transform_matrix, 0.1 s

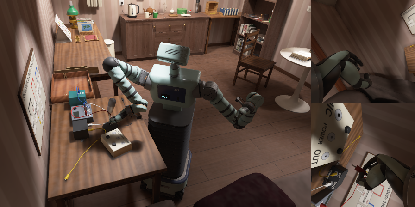R 435 -301 164, -16 -88 -45, 98 -18 0, 0, tips 16 32 90, 15 50 90, 6 37 53. L 379 382 263, 47 -46 -76, -79 17 -59, 15, tips 14 -20 91, 14 -59 92, 5 -37 62. Base. Camera 1414 208 998, -81 -20 -55, -26 96 4
right matrix: 0.087 0.983 -0.161 0.435 0.446 -0.183 -0.876 -0.301 -0.891 0.004 -0.455 0.164; gripper: 0.000; thumb: 0.016 0.032 0.090; index: 0.015 0.050 0.090; middle: 0.006 0.037 0.053
left matrix: -0.403 -0.787 0.467 0.379 -0.871 0.173 -0.459 0.382 0.280 -0.592 -0.756 0.263; gripper: 0.015; thumb: 0.014 -0.020 0.091; index: 0.014 -0.059 0.092; middle: 0.005 -0.037 0.062
base: 0.000 0.000 0.000

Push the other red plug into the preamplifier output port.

right matrix: 0.086 0.983 -0.165 0.429 0.451 -0.186 -0.873 -0.296 -0.888 0.001 -0.459 0.126; thumb: 0.018 0.050 0.077; index: 0.019 0.033 0.080
left matrix: -0.403 -0.787 0.467 0.379 -0.872 0.174 -0.458 0.382 0.279 -0.592 -0.756 0.263; thumb: 0.013 -0.019 0.091
